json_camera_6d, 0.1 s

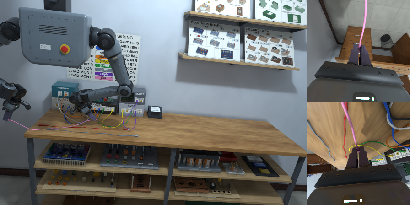R -440 116 1643, 46 71 53, -45 -34 83, 10. L -924 99 1412, -52 81 28, -2 32 -95, 10. Base. Camera 1549, 11 -94 -32
{"right": {"position": [-0.440, 0.116, 1.643], "rotation": [-0.768, 0.621, -0.160, -0.446, -0.337, 0.829], "gripper": 0.010}, "left": {"position": [-0.924, 0.099, 1.412], "rotation": [0.854, 0.498, 0.152, -0.019, 0.322, -0.947], "gripper": 0.010}, "base": [0.000, 0.000, 0.000]}

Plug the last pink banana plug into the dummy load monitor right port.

{"right": {"position": [-0.439, 0.113, 1.644], "rotation": [-0.758, 0.628, -0.178, -0.469, -0.335, 0.817], "gripper": 0.000}, "left": {"position": [-0.917, 0.095, 1.415], "rotation": [0.852, 0.509, 0.120, -0.053, 0.312, -0.949], "gripper": 0.000}, "base": [0.000, 0.000, 0.000]}
